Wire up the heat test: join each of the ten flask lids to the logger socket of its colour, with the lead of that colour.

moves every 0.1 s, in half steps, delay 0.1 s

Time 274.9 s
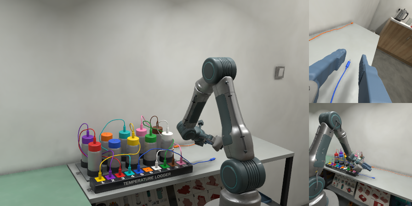C513 R586647649565544562571495430039e565539563

R508574524507484495500
R506556514503492500500
R506528505500496500500
hold
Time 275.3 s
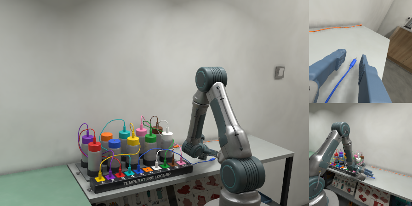C513 R588663655558538573579495439039e562549579

R500498497
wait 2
R500498497
R498498496
R498498493
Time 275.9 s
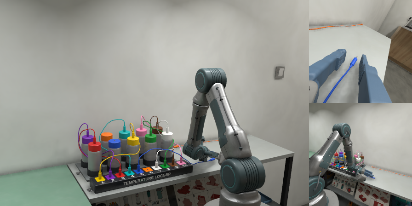C513 R588664656557538573580495440039e562550580

hold
hold
hold
R502508510501500501489
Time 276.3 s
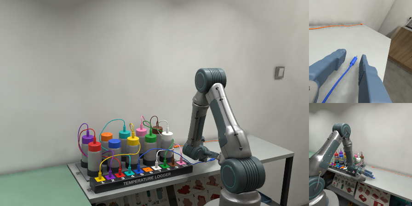C513 R588665655557538573580494440039e562550580

R505520521501498501500
R508524521
R509518514
R509514508
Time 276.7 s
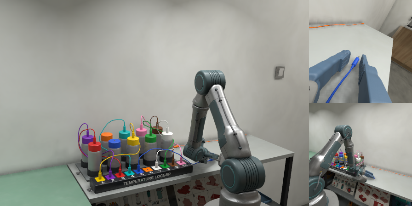C513 R589668659556538574581495441028e562553584

R507512507
hold
R503502500
hold
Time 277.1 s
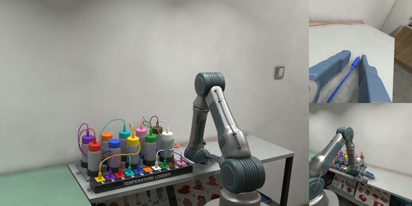C513 R590671660556538574581496441028e562555587

R503502500499500499472
hold
hold
hold
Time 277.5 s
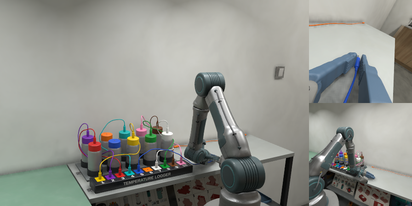C513 R590671660556538574581496441011e562555587

hold
hold
R497478492497504500500
R491450483496508502500
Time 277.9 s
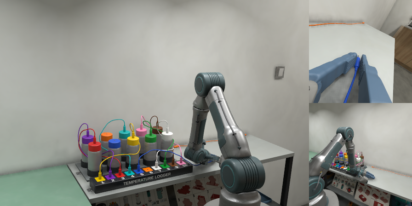C513 R590671660556538574581495441011e562556587

R486414477494514503500
R486392471492522506500
R483378468488532510500
R480374466485538513500
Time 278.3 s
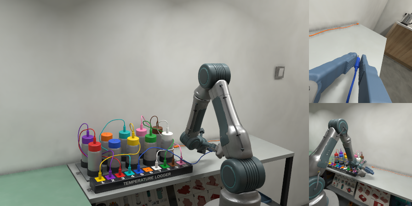C513 R588653656563543564573494432011e564544573

R474376463484542518500
R467378459484544521500
R456382457484548523500
R445388453486550525500
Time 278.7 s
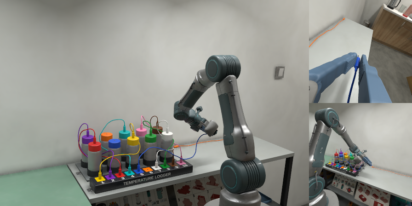C513 R581628648572558539551494414011e568535555

R436400452487550526500
R426408451489550527500
R416416450491550527500
R408424449494550530500
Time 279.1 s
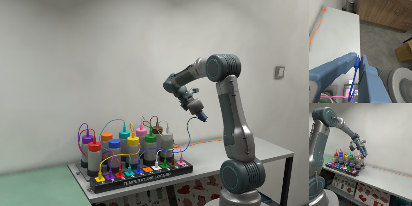C513 R567608639566574508520493402011e568534553

R400434449497550530500
R394442450500552530500
R389450450503552530500
R386456450504550531500
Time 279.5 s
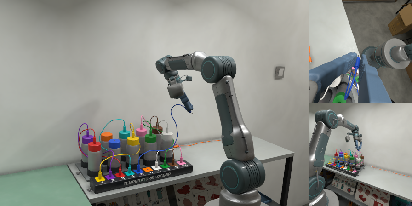C513 R546595629548587488486493401011e564535556

R382462452507550531500
R379470455510550531500
R376480458514550529500
R375488459517550529500
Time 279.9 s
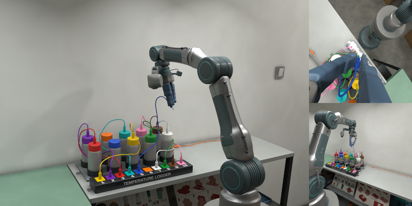C513 R521588620523595481455493411011e561536555

R374498463520550529500
R374508469524550527500
R376522476527548524500
R376534482529548524500
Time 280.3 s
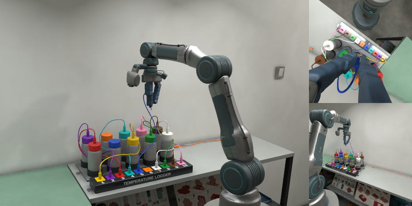C513 R495588613500600492428495431011e559535550

R379548487532548521500
R384562494533546520500
R391578501533542517500
R404590504532538513500
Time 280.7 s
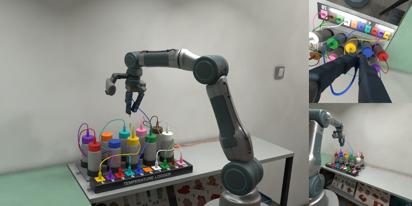C513 R471599611488598516410496456011e555534544

R425592505527532509500
R446588505522522506500
R471574506513512504500
R489556503506506503500
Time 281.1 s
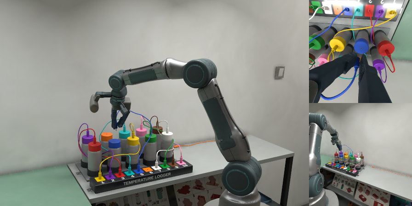C513 R456617612488593535403497474011e545538543

R499530501
R503510500501502501500
hold
hold
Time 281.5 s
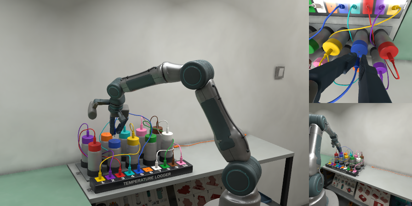C513 R455623613488592537403497476011e543539544

hold
hold
R504496501
R506496503
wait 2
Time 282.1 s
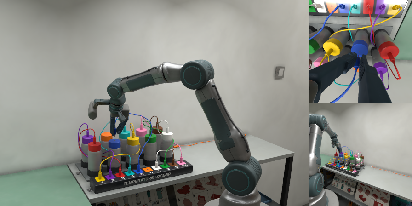C513 R455623613488592537403497476011e543539544

hold
R500510500
R497520500
R499522499
R501514499
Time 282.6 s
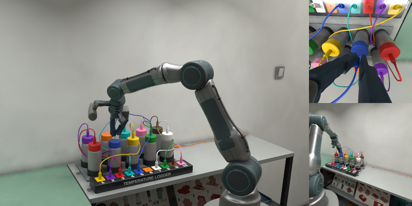C513 R455625613488592537403497476011e542540544

R501508499500500500500
R503508500
R503510500
R503510500
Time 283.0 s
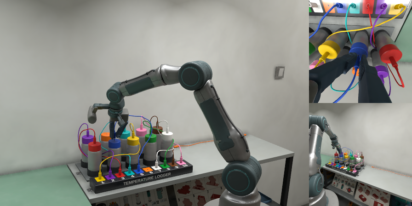C513 R454628613489592537403497476011e541540544

R503508500
hold
hold
hold
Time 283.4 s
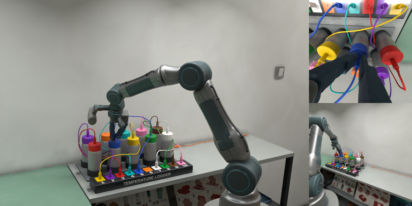C513 R454629613488592537403497476011e541541545

R503502497494500497500
R503502494490500496500
R503506494487500496500
R504510496486498498500
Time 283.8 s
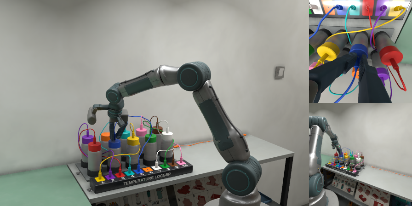C513 R455629613490594533403498476011e540541545

R503516497
R503520497
R503524497
R503528497
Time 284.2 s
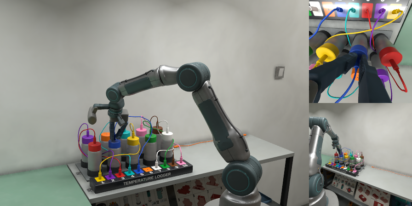C513 R455630612490595530403497476011e539542547

hold
hold
R501512499
R501502499
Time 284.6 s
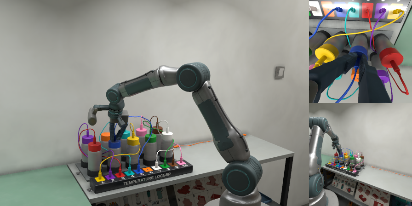C513 R455631612490595530403497476011e539542547

R501498499
R501494499
hold
hold
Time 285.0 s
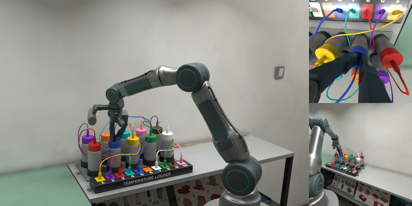C513 R455631612491595528403498476011e539542547

R501494499500500500511
hold
hold
hold
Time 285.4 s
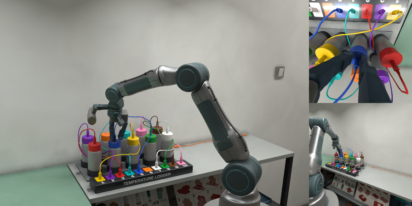C513 R455631612491595528403498476022e539542547

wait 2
R505484491499502501500
R509462478497504500500
R516430477494510500500
R522402488487518499500
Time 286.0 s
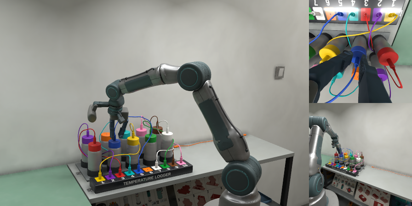C513 R456626610491596527403498478022e540541546

R532384513480530501510
R546384536472538501500
R561398558468544503500
R575416572466548504500
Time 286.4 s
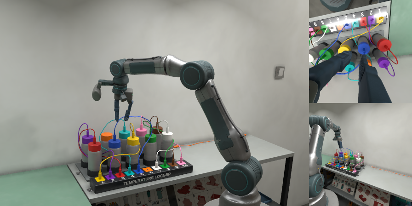C513 R463603613495599514400495500031e543540548

R587438580466550507500
R597458586468550511500
R602478590469550513500
R605490590471548514500
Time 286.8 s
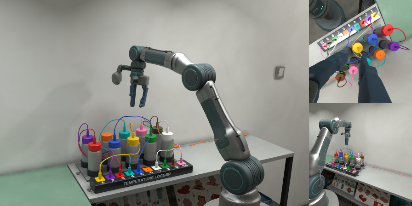C513 R480592630489599493407492536032e547544562

R605504590472548515500
R606512589474546520500
R605520587477546522500
R603526586480546522500
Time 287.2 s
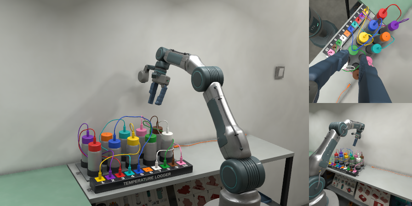C513 R502593649472594480426492567032e558548575

R599534585481544524500
R596540585483544525500
R593548585484544526500
R590554582487544526500
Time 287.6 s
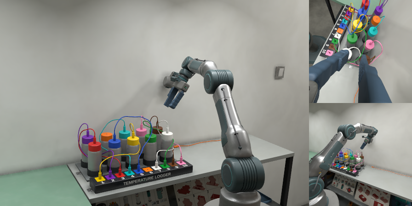C513 R523601667449584480453492588032e571552586

R584564582490544529500
R580570581491544530500
R573578580494544530500
R563586576497544530500
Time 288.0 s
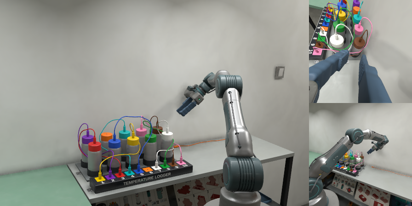C513 R541615685428569493484493598032e585559594

R553594573500544530500
R547602570503542530500
R537608566504538528500
R527614560504534525500
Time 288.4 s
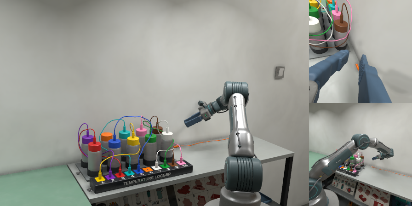C513 R552635700416552516516494599032e595567600

R514610553505530521500
R505602542505524515500
R494584530503516511500
R488564516503508506500
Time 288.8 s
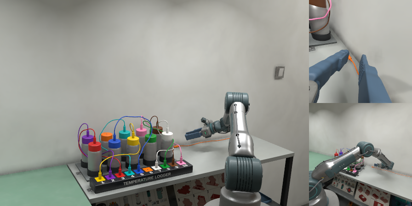C513 R555658711415539534535495594032e599580608

R488538508
R493514502
hold
R500496497
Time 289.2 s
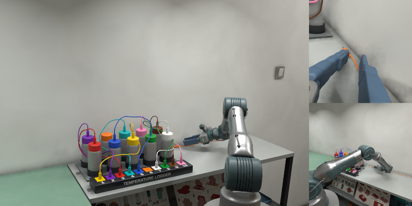C513 R554666713415538536537495593032e598588612

hold
hold
hold
R497494494
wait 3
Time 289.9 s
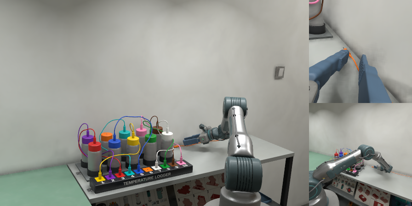C513 R553665713415538536537495593032e598587612

R487510505
R478520510
R478526507
R491520495
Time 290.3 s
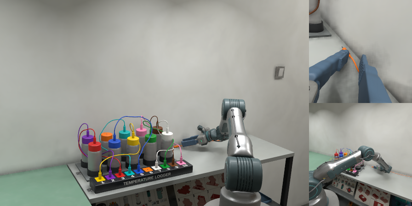C513 R550668715415538536537495593032e597589613

R509510476
R522502458
R535502440500500500500
R541502432
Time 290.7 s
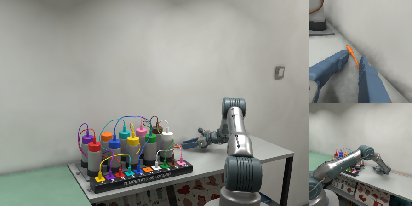C513 R552670710415537537538495593031e597588612

R542502427
R540502426
R535498435
R529494448500496497513
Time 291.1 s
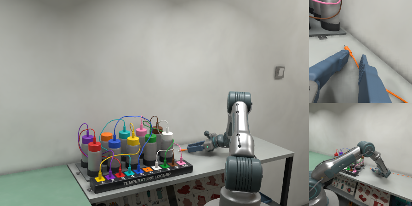C513 R559670696415536537538495592031e602580607

R517478469500492497500
R502460489500484500500
R493458496500468500500
R487466496500454500500
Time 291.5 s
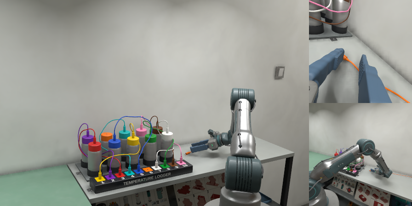C513 R562665691412537531531495595044e604575604

R487470496500446500500
R486470495501444501500
R488470495501446501500
R490470493501448501500
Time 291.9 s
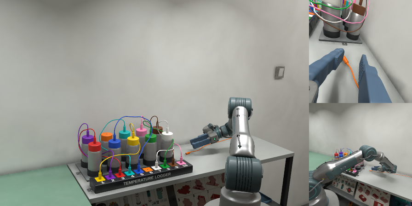C513 R559660691407538496493495600044e604587611

R490474493500458500500
R493482493499470501500
R494488495500484503500
R497494494
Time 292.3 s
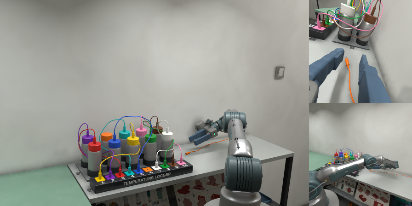C513 R558656690412538470466496594044e601606618

hold
hold
R497512486501498501491
R493526472500492500500
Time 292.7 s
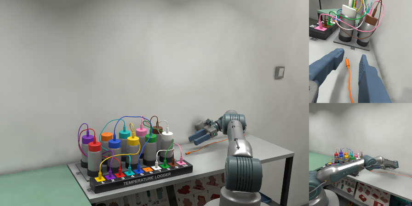C513 R558656690412537470465495594044e601609618

R488536462500488500500
R487540461500488500489
R483540468500492500500
R481534477500496500500
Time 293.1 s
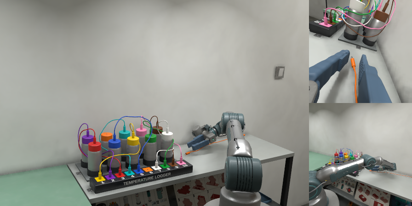C513 R555664683415537463459495591030e599608618

R480524487500498500500
R484516491
R487514494
R490512493
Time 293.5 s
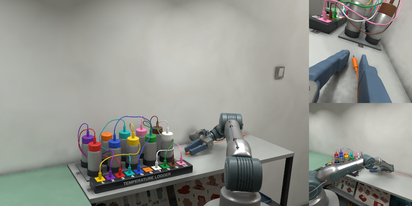C513 R551670681415537462457495590030e597609619

R493506496
hold
R494502497500500500470
hold
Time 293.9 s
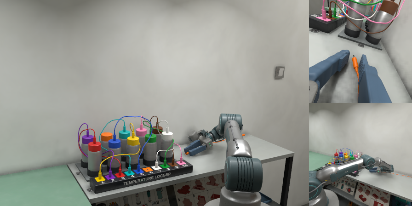C513 R551670681415537462457495590030e596609619

R496502496
hold
hold
hold
